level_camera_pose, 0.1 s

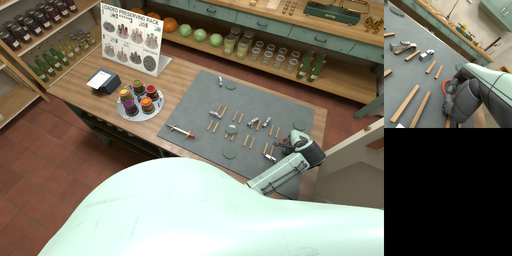R 446 788 344, 1 100 2, 53 -3 85, 0, tips 22 45 129, 25 66 131, 8 52 82, -13 49 73. Head -17 60. Camera 796, 0 87 50, 100 0 0
R612697336501600502553497585000t500500500i500500500m500500500r500500500 E500500

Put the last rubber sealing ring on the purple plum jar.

R611696336501600502553498584000t500505498i500495498m500500497r500501498
